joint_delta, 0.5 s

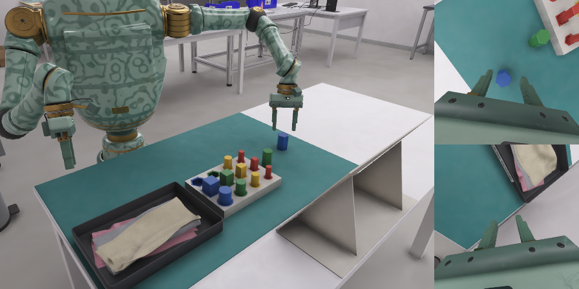R joints 40 17 -30 116 135 157 61, 495 -158 907, 34 0 -94, 94 0 34, 39. L joints 88 95 -104 99 109 -60 -4, 393 541 848, 25 -10 -96, -37 -93 0, 59. Torso joints 297. Base. Camera 1296 -50 1367, -82 30 -49, 34 94 1

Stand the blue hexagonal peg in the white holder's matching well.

R500500499500500500500500 L497507499484521499455500 B500500500
